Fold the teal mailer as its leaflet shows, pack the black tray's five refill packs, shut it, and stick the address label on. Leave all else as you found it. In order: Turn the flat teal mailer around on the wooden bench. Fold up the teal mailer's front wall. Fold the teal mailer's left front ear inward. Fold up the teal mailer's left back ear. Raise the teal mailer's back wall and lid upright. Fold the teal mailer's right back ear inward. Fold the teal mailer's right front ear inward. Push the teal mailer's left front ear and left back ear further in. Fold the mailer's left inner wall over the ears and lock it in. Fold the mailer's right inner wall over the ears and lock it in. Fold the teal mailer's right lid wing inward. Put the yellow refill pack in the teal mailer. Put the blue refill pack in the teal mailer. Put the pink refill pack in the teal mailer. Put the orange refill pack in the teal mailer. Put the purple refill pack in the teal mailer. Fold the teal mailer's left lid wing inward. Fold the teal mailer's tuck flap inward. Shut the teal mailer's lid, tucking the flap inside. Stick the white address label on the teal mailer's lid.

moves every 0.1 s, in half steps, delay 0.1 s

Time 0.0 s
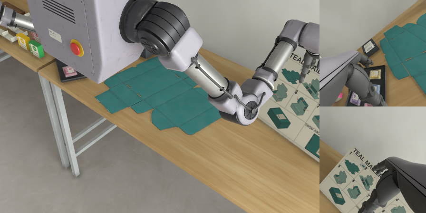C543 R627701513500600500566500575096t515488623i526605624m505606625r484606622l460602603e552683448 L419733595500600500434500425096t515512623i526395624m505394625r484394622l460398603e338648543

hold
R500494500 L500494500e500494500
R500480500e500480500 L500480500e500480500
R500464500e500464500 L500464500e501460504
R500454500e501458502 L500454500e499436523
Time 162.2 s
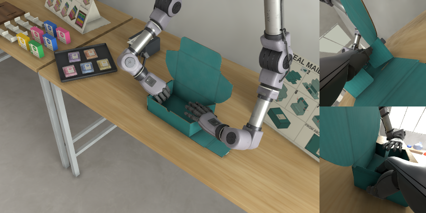C543 R501767563535589530573495432005t516537625i521557625m505557625r488556622l468567609e505690618 L537774516460583539540554426030t555396574i530357597m505346602r480355598l456380588e596689517

Rt500512496m500497499 L499500498
Li500499499
Lt500499500i500499499
hold
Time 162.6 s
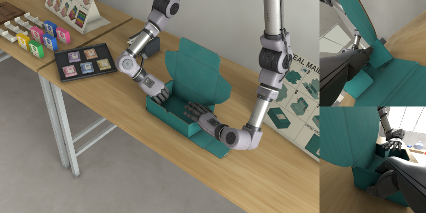C543 R501767563536588531573494431005t515537625i521557625m505557625r488556621l468567609e504690617 L537773516460583539540554426030t556396574i530356597m505346602r480355598l456380588e596689517

Rt501510497i500497499m500498499r500499500
R506506505508502491500t501508497i500498499 Lt502501500
R509506506512504489500t501507498 Lt501501500
R509510506m500499500
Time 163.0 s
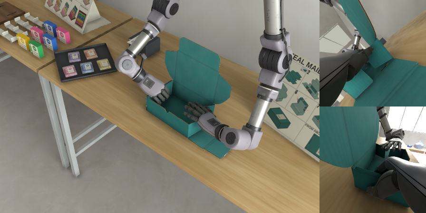C543 R501767562538586533572494431006t514535625i521557624m505556625r488556622l468567609e503690616 L537773516460583539540554426030t556396574i530356597m505346602r480355598l456380588e596689516

R508516507i500499500
R506518508t503508498i500500501
R506518508t501508498i500501500
R506518508 Lt499499501
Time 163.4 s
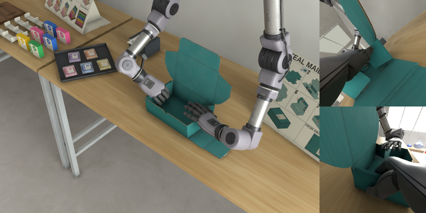C543 R501768562537587532572494431007t515535625i521557625m505556625r489555622l468567609e504690616 L537774516460583539540554426030t556396574i530356597m505346602r480355598l456380588e595688516

Rt500507498
Lt500500501
R506516508510502490500m500501500
Lt501500500
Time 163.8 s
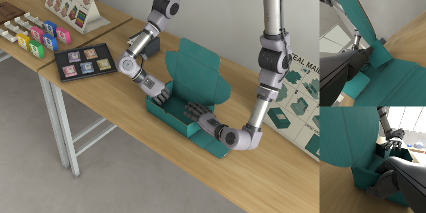C543 R501768562537587532572495431007t515535625i521557624m505556625r489555622l468567609e504690616 L537774516460583539540554426030t555396575i530356597m505346602r480355598l456380588e595689516

Lt502500499
hold
hold
Rt500504499i500501501m500501500r500502500l500499500 Lt502501500
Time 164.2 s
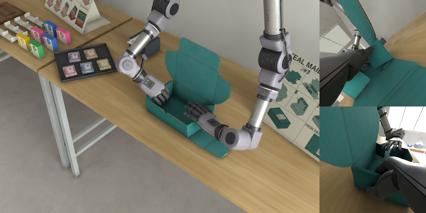C543 R501768562537587532572495431007t515535625i521557624m505557625r488555622l468567609e504690616 L537774516460583539540554426030t556396574i530356597m505346602r480355598l456380588e595689516

Rt500500499i500503501m500503500r500505500l501497500
Rt500498500i500503501m500504500l501496500 Lt500500499
Rt500498499r500504500 Lt499500500
hold
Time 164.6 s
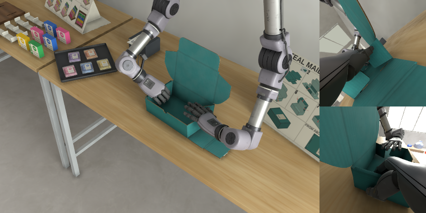C543 R501768562537587532572494431013t515532625i522560626m505561625r488560622l469563609e504690616 L537774516460583539540554426030t557396574i530356597m505346602r480355598l456379587e595689516

hold
R504516509t499500500 Lt501500500
R504518509 Ll499497496
Lt499499500
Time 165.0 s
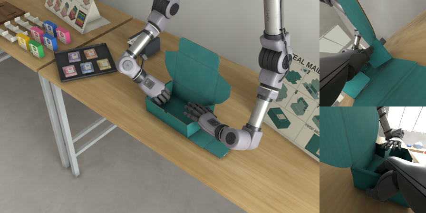C543 R501768562537587531572494431015t515531624i522561626m505561625r488561622l469563609e504690616 L537774516460583539540554426030t557397574i530356597m505346602r480355598l456379587e595689516

R505520511t500501500 Ll500499498
Lt498499500l500499498
Rt500502500 Lt500501500
hold
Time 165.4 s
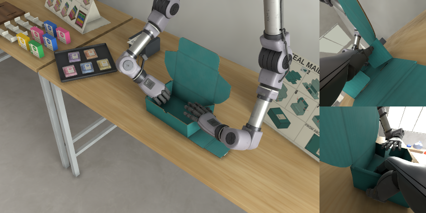C543 R501768562537588531572494431014t515531624i522561626m505561625r488561622l469563609e504690616 L537774516460583539540554426030t556396574i530356597m505346602r480355598l456379587e595689516

Lt499500500
Rt500502500 Lt501500500
Lt497499501
Lt500500501
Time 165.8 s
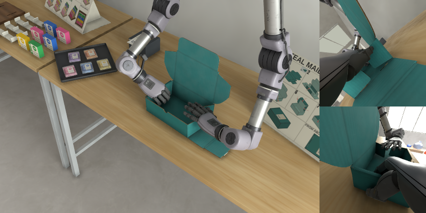C543 R501768562537588531572494431014t515532625i522561626m505561625r488561622l469563609e504690616 L537774516460583539540554426030t556396575i530356597m505346602r480355598l456379587e595689516

R505516511i500497500m500499500r500498500 L503496500t498499500
R502514509i499494500m500495500r500495500l501497500 L506476495
R499514508 L515456487499500498500
R500514507i499494500m500495500r500495500l501497500 L534452465496498491500
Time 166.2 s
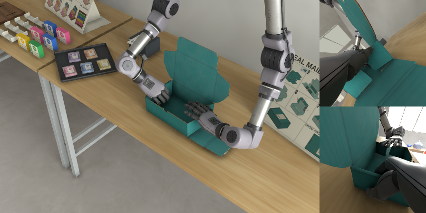C543 R501768562537587531572494431009t515532625i521556626m505557625r488557622l469561609e503690616 L539769515461583539540553426029t555396574i530356597m505346602r480355598l456379587e600687518

Ri500495500m500495500r500495500l501497500 L550456443493496483500
Ri500498499m500495500r500495500l501497500 L562460432493494480500t501500500
Rt501505499i500495498m500499499r500495500l501496500 L564462428490494480500
Rt501512496i499492497m500499498r500498499l501493500 L565466430490494480500
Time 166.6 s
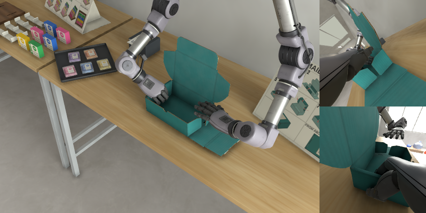C543 R501768562537587531572494431006t515532625i521553626m505554625r489553622l470556609e503690616 L554759499474591531551540424030t556396574i530356597m505346602r480355598l456379587e615681512

Rt502519494i499489496m500497498r500496498l502492500 L566470432491494482500t499500500
Rt502521493i499488495m500496498 L572480435489492485500t501500500
Rr500497499l500499500 L573490441489490488500t501500500
Rl500498499 L566498452491492492500
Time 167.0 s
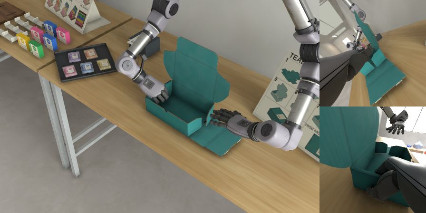C543 R501768562537587531572494431005t515533625i521552626m505553624r489552622l471552610e503690616 L568755487481595524559530425030t556396574i530356597m505346602r480355598l456379587e627671503

L552502462492494493500t499500500
L526502481495496496500t501500500
Lt499500500
hold
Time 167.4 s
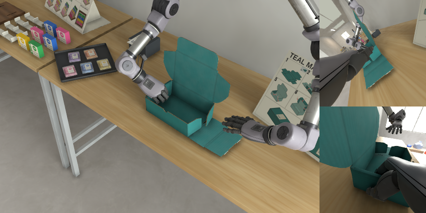C543 R501768562537587531572494431004t515533625i521553626m505553624r489553622l471552609e503690616 L575755481484597520562526426030t556396574i530356597m505346602r480355598l456379587e631667501

Lt499500500
L500500500
hold
L498500501
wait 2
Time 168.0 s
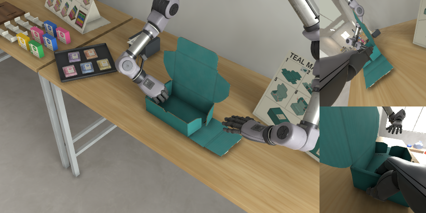C543 R501768562537587531572494431004t515533625i521553626m505553624r489553622l471552609e503690616 L575755481484597520562526426030t555396574i530356597m505346602r480355598l456379587e631667501

hold
hold
Re477494479 Le492498503
R500516507e474486475 L498502501l500499498e485496503
Re470480470 Le481492504
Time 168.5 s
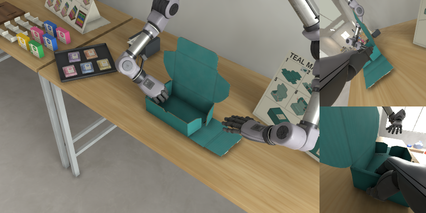C543 R501768562537587532572494431004t515533625i521553626m505553624r489553622l471552609e502688615 L575755481484597520562526426030t555396574i530356597m505346602r480355598l456379587e629667501

Re468474466 Ll500498497e475490503
Re463470463 Le471486501
Re460468460 L499502498e470484500
Re458466456 Le470484500
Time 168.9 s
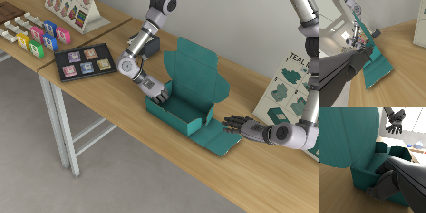C543 R501768562537587531572494431004t515533625i521553626m505553624r489553622l471552609e500681611 L575755482484597520562526426030t555396574i530356597m505346602r480355598l456379587e624664502

Re455466456 Le472482498
R500514507e455470456 L500498500e476484498
Re458476459 Le482486499
Re461482464
